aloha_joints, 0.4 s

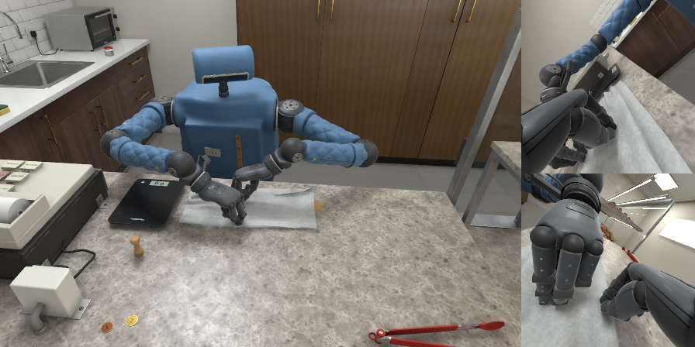R joints 108 12 -85 78 101 -44 -4, 605 125 918, 1 28 -96, 35 90 26, 0, tips 16 42 123, 24 51 125, 6 49 124, -13 41 59. L joints 91 56 -63 120 102 -55 -25, 512 119 918, 22 -24 -95, -11 96 -27, 0, tips 15 -42 123, 24 -50 125, 6 -49 124, -13 -41 60. Torso joints 182. Camera 1308 267 1552, -82 -9 -56, -11 99 0
[1.582, 0.984, -1.092, 2.094, 1.774, -0.954, -0.443, 0.00, 0.015, -0.042, 0.123, 0.024, -0.050, 0.125, 0.006, -0.049, 0.124, -0.013, -0.041, 0.060, 1.884, 0.208, -1.485, 1.365, 1.757, -0.774, -0.075, 0.00, 0.016, 0.042, 0.123, 0.024, 0.051, 0.125, 0.006, 0.049, 0.124, -0.013, 0.041, 0.059, 0.182]

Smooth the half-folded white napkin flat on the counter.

[1.600, 1.044, -1.110, 2.206, 1.764, -0.924, -0.373, 0.00, 0.018, -0.051, 0.120, 0.023, -0.043, 0.122, 0.006, -0.045, 0.122, -0.013, -0.042, 0.058, 1.881, 0.207, -1.488, 1.364, 1.755, -0.773, -0.074, 0.00, 0.018, 0.051, 0.120, 0.023, 0.042, 0.122, 0.006, 0.044, 0.122, -0.013, 0.043, 0.056, 0.180]
